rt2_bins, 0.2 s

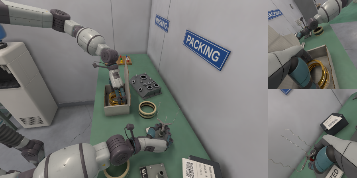R 924 50 870, 45 86 -24, 85 -49 -18, 13, tips 22 43 153, 31 70 155, 6 82 154. L 664 283 867, -1 0 -100, -53 85 1, 101, tips 22 3 154, 30 -118 155, 6 -119 155. Base. Camera 776 -308 1400, 0 78 -62, 100 2 2

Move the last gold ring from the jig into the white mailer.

0 128 128 128 128 128 128 174 128 121 128 127 137 128 128 134 128 128 128 122 128 128 128 70 127 141 127 129 118 127 128 125 128 128 128 128
